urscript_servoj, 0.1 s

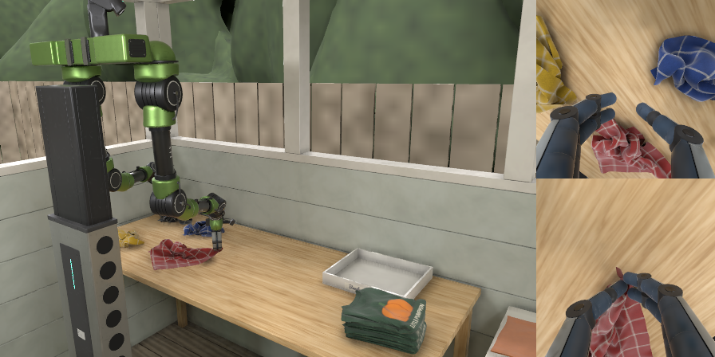R joints -15 -5 84 25 -45 139, 452 -86 872, 0 0 -100, -73 -69 0, 0, tips 0 -6 146, 12 6 147, -12 9 146. L joints 20 4 85 37 -72 112, 515 310 939, 0 0 -100, 74 -67 0, 26, tips 0 23 146, 12 -20 146, -12 -21 146. Torso joints 835. Base. Camera -890 -1408 1659, 77 59 -25, 60 -80 -2
servoj([-0.2641, -0.0895, 1.4611, 0.4403, -0.7886, 2.4294]) # right
rq_move(255) # right
set_thumb([0.000, -0.006, 0.146]) # right
set_index([0.012, 0.006, 0.147]) # right
set_middle([-0.012, 0.009, 0.146]) # right
servoj([0.3421, 0.0715, 1.4816, 0.6371, -1.2487, 1.9535]) # left
rq_move(202) # left
set_thumb([0.000, 0.023, 0.146]) # left
set_index([0.012, -0.020, 0.146]) # left
set_middle([-0.012, -0.021, 0.146]) # left
set_torso([0.835])
set_base([0.000, 0.000, 0.0000])

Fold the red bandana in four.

servoj([-0.2239, -0.1507, 1.5000, 0.4437, -0.7613, 2.4181]) # right
set_thumb([0.000, 0.019, 0.131]) # right
set_index([0.012, -0.013, 0.136]) # right
set_middle([-0.012, -0.009, 0.138]) # right
set_thumb([0.000, 0.023, 0.145]) # left
set_index([0.012, -0.021, 0.146]) # left
set_base([0.000, 0.000, 0.0002])
